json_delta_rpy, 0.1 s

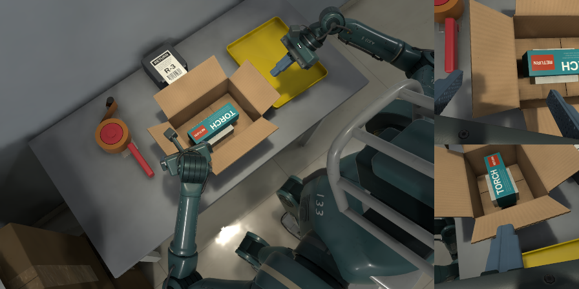R 408 -275 939, 29 69 -66, 93 -37 2, 0. L 470 83 917, 43 -24 -87, -50 -87 0, 110. Base. Camera 204 263 1906, 20 -25 -95, -79 -61 -1

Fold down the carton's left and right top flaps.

{"right": {"position": {"x": 0.3, "y": -0.9, "z": -11.6}, "rotation": {"roll": 0.4, "pitch": 0.0, "yaw": -0.2}}}
